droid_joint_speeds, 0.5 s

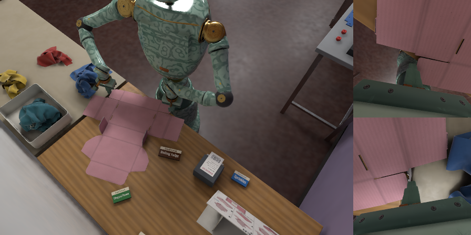R joints 40 61 -71 115 79 -89 73, 337 -300 12, 1 -2 -100, 13 -99 2, 0. L joints 59 35 -101 120 76 -96 129, 284 119 11, 1 1 -100, 13 -99 -1, 0. Torso joints 376. Base. Camera 1014 503 1334, -45 -22 -86, -43 90 0

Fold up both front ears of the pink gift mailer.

[0.05, 0.03, 0.01, 0.08, 0.08, -0.08, 0.06, 1.00, 0.06, 0.00, 0.01, 0.07, 0.09, -0.07, 0.07, 0.99, 0.000, 0.000, 0.000, 0.000]
